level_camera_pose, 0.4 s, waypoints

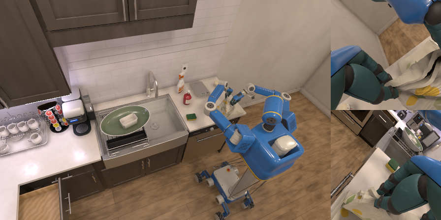R 753 1393 1277, -13 99 -4, -93 -14 -33, 0, tips 15 36 125, 22 52 126, 5 51 127. L 716 1393 1383, 3 100 1, -88 3 -47, 1, tips 16 -35 126, 21 -51 126, 6 -50 125. Base. Camera 2475, 5 77 64, 100 -7 0
R688848569487599496407486467000t500500500i500500500m500500500 L679848596503600501412503453001t500500500i500500500m500500500 B500500500

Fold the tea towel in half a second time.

R704861576483598494407482467000t506541478i496473486m500483490 L695861602500600500414501450000t505458478i497526486m499513493
